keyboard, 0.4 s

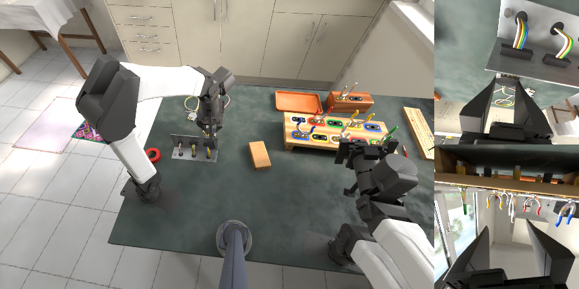R 432 504 329, 28 12 95, -93 30 23, 75. L -24 576 454, 3 94 33, -100 0 10, 40. Camera 1393, 0 83 56, 100 0 0

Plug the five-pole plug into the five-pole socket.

L> a1 f1 s10 x5
